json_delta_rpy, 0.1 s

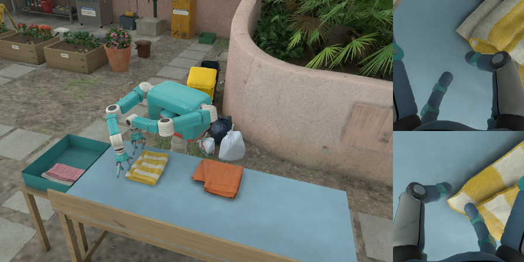R 560 -13 842, -6 18 -98, -31 93 19, 27, tips 0 -20 123, 96 0 109, 0 20 123, -96 0 109. L 343 -96 848, -6 16 -99, -32 93 17, 27, tips 0 20 123, 93 0 111, 0 -20 123, -90 0 114. Base. Camera 1569 1123 2095, -71 -44 -54, -56 83 5

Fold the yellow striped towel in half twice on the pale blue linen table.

{"right": {"position": {"x": 1.2, "y": -3.0, "z": 2.7}, "rotation": {"roll": -1.0, "pitch": -0.1, "yaw": 0.0}}, "left": {"position": {"x": 0.8, "y": -3.1, "z": 2.8}, "rotation": {"roll": -1.0, "pitch": -0.4, "yaw": 0.0}}}
